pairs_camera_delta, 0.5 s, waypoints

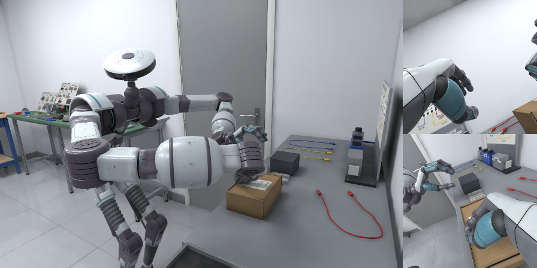R 145 165 920, -38 53 76, 88 -4 47, 0, tips 21 50 153, 30 64 154, 6 61 152. L 262 49 1103, 69 48 -55, -21 85 48, 40, tips 21 -28 153, 30 -88 155, 5 -88 155. Base. Camera 1403, -5 -96 -26

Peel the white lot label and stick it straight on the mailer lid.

R: position x=-6 y=-13 z=-6 rotation rx=-0.1 ry=-0.1 rz=+0.2 thumb thumb_x=+1 thumb_y=-4 thumb_z=+1 index index_x=+0 index_y=+4 index_z=+0 middle middle_x=+0 middle_y=+7 middle_z=+2 | L: position x=+1 y=+1 z=+0 rotation rx=+0.0 ry=-0.1 rz=+0.0 grip=+1 thumb thumb_x=+0 thumb_y=+0 thumb_z=+0 index index_x=+0 index_y=+0 index_z=+0 | base forward=+0 left=+0 turn_left=+0.0
